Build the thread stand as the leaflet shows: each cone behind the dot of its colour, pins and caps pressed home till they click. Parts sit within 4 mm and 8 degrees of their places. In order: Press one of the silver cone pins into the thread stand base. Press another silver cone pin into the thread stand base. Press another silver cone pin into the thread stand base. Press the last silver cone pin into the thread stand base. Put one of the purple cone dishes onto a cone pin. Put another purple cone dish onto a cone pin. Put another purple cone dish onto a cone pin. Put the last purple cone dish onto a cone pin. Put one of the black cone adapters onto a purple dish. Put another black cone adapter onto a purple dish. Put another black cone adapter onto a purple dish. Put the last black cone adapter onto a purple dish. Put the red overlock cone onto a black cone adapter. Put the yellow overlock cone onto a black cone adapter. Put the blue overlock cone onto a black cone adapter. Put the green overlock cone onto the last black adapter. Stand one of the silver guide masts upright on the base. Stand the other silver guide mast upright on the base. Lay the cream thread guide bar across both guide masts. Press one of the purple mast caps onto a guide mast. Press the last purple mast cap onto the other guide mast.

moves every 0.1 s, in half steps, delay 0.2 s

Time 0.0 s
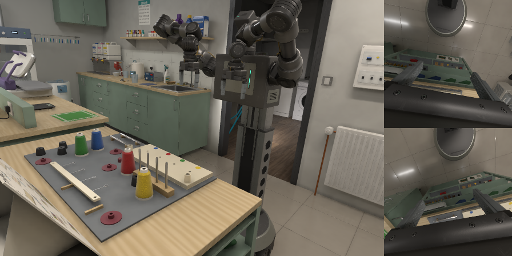C517 R497544589500600500568500427110e457464637 L551549547500600500568500427110e582460495

hold
B503500502
B512500507
B525500514
B538501520
R492504489 B548501526
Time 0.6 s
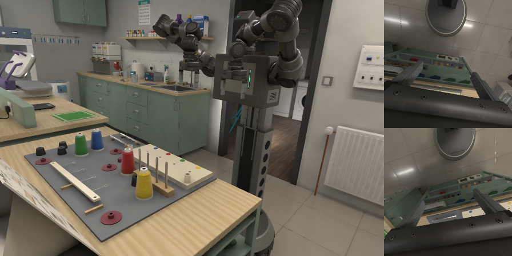C517 R495543585500600499570500428110e453464631 L550548544499600499570500428110e580460491

B557502530
B563502533
B566502535
B566502535
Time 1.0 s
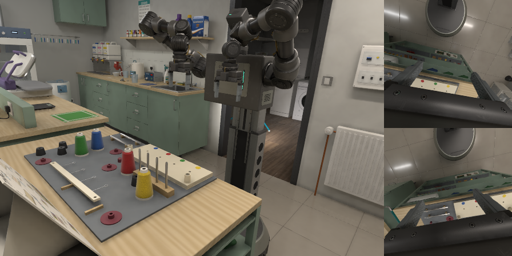C517 R481544559500600500576500435110e436464603 L539549524500600500576500435110e575460475

R502500499 B564502535
L503500500 B560502532
B553502528
B544501523
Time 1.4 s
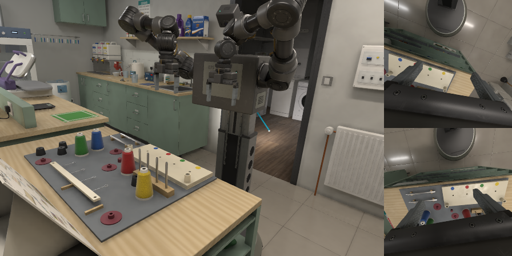C517 R468544529500600500582500442110e420464568 L530549500500600500582500442110e571460455

B532501516
R504496510 L502496508 B520500510
hold
hold
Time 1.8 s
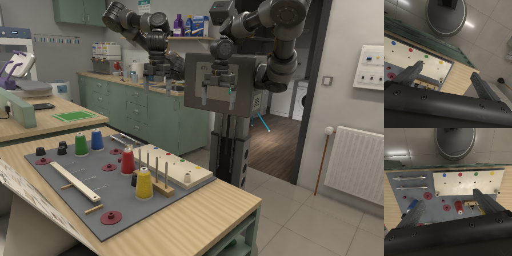C517 R463544512500600500585500447110e413464549 L526549486500600500585500447110e569460444

hold
hold
hold
hold
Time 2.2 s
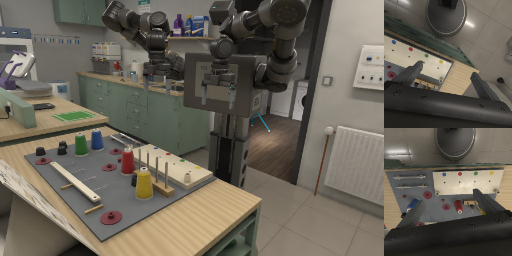C517 R463543514500600500585500447110e413464549 L527548487500600500585500447110e569460444

hold
hold
hold
E488503
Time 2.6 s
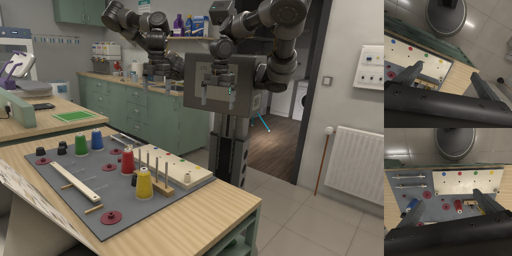C517 R463544513500600500585500447110e413464549 L526549486500600500585500447110e569460444

E462509
E429517
E405523
E400525
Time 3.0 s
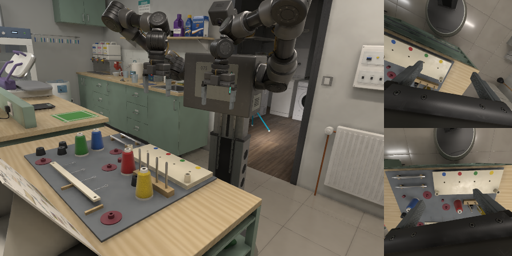C517 R463544513500600500585500447110e413464549 L526549486500600500585500447110e569460444

E416521
hold
hold
hold
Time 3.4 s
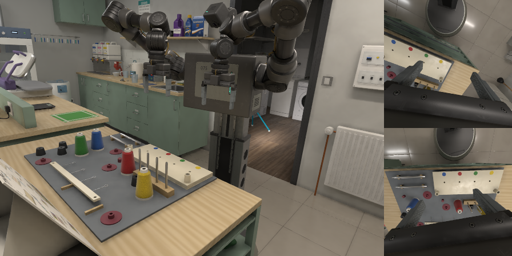C517 R463543513500600500585500447110e413464549 L526548487500600500585500447110e569460444

hold
hold
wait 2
L488508484500488500460
L474518469500474500460
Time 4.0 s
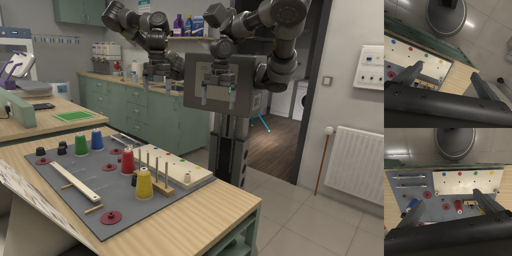C517 R463543513500600500585500447110e413464549 L526548487500600500585500447110e569460444

L460530449500460500460
L447538435500448500460
L440542427500442500460
L439544426499438502462e473540482
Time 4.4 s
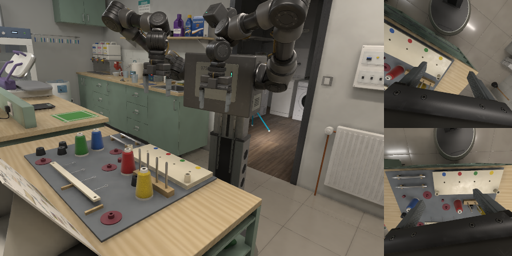C517 R463543513500600500585500447110e413464549 L520553479500600500594500466079e566467440

L439544426497438501500e472534489
L439544426497438501500e469522498
L438544423499438502500e466526499
L438542423499438502500e465532496
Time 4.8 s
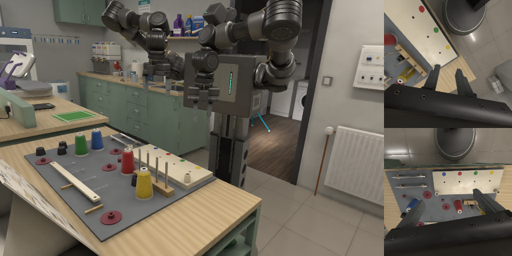C517 R463544513500600500585500447110e413464549 L508562464501600501600499508034e559474438

L438542423499438502500
L438544423497438501500
L437544425497438501500
L441542430499442502500
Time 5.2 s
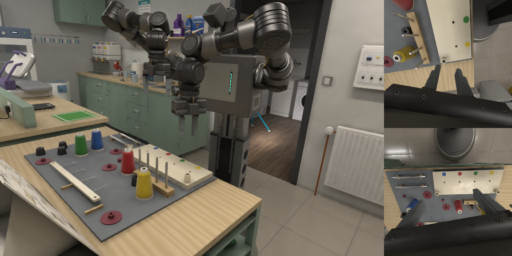C517 R463543513500600500585500447110e413464549 L496571449501600501587499550034e551482437

L452532443499452502500
L463524456497464501500
L476514473497476501500
L486508485499486502500
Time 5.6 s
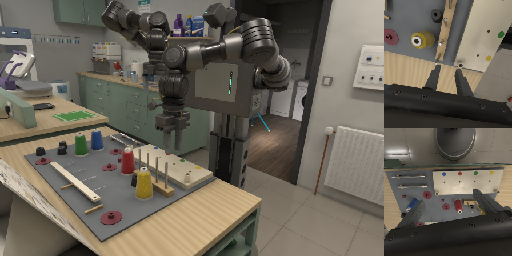C517 R463544513500600500585500447110e413464549 L485579436501600501562499578034e543491438

L495502493
hold
L500500500
hold
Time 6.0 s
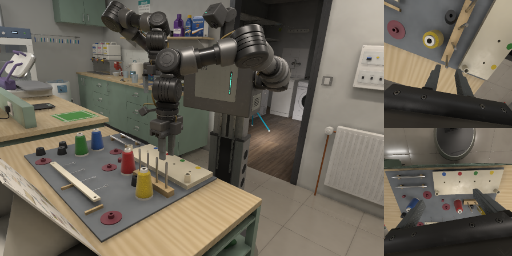C517 R463543513500600500585500447110e413464549 L482580433500600500555500583034e541492439

hold
hold
L501524498
L501550498
L502570497
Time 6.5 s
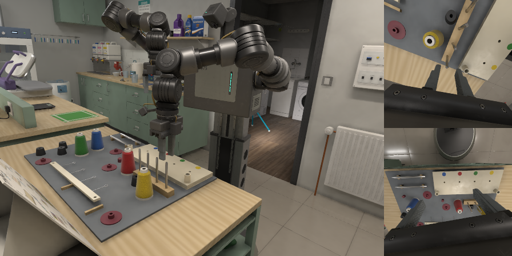C517 R463543513500600500585500447110e413464549 L482580433500600500555500583034e541493438

L499570495
L499564497
L500550500
L501534503
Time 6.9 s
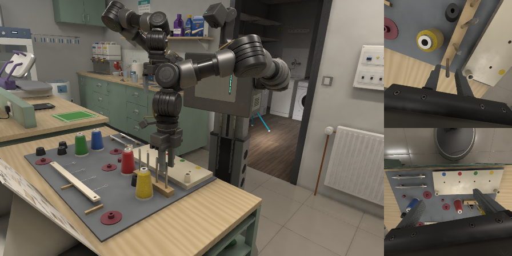C517 R463544513500600500585500447110e413464549 L482594432500600500555500583034e539503437

L500522500
hold
L500504500
hold
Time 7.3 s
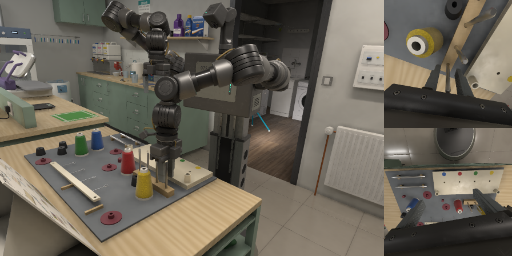C517 R463543513500600500585500447110e413464549 L482601432500600500555500583034e538506437

L500500500500498500466
hold
hold
hold
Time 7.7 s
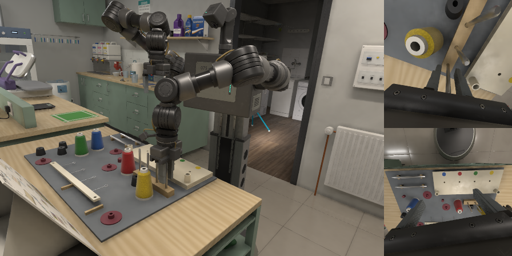C517 R463543513500600500585500447110e413464549 L482601432500600500555500584015e538507437

hold
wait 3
L502478501
L502456501
L502442504
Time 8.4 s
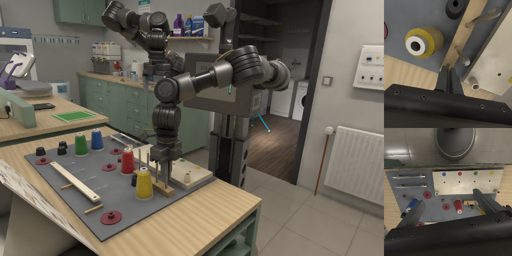C517 R463544513500600500585500447110e413464549 L482601432500600500555500584007e539506437

L505448507500498500500
L506462510500496500500
L508476514500492500500
L516486525500486500500
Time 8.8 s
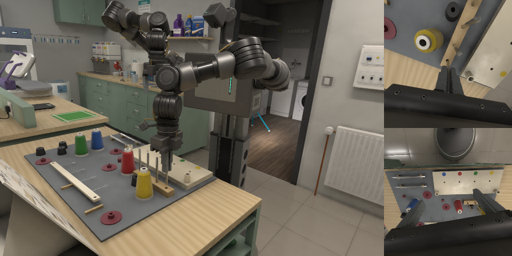C517 R463543513500600500585500447110e413464549 L483590433500600500554500584007e541499437

L524488539500480500500
L534496557500472500500
L542504568500466500500e524500486
L545516574501462498500e518492492
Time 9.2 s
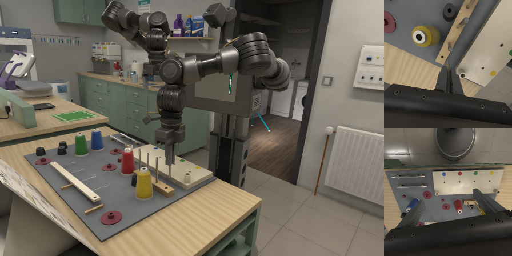C517 R463544513500600500585500447110e413464549 L486587439500600500544501590007e545497434

L545520574503462499500e508494498
L541524569503466499500
L535522559500470500500
L525518542500478500500
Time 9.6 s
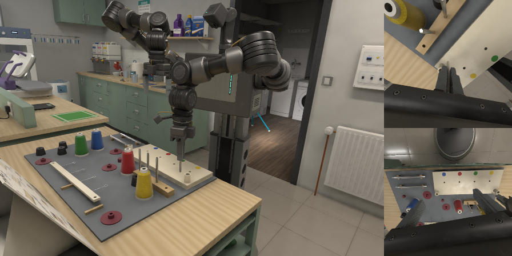C517 R463543513500600500585500447110e413464549 L495591454500600500520500598007e548497433

L514510524500488500500
L507506511503494499500
hold
L500500500500500500500
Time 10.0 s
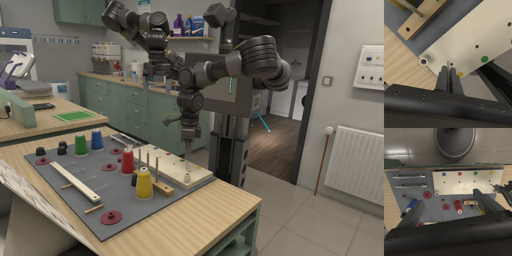C517 R463543513500600500585500447110e413464549 L500594461500600500506500600007e547500433

hold
hold
L506500506
L512502511
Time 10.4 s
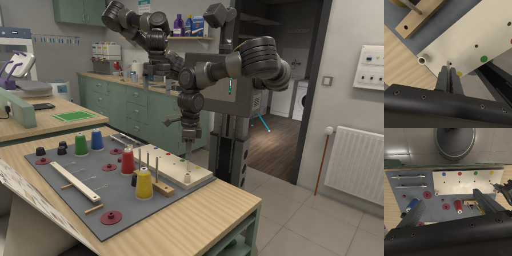C517 R463544513500600500585500447110e413464549 L500594461500600500506500600007e547500432

L512508511
L509512508
L504514505
L501512503
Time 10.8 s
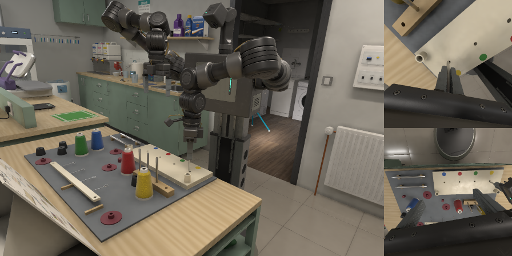C517 R463543513500600500585500447110e413464549 L502595463500600500506500600007e548501432

L500508500
hold
hold
hold
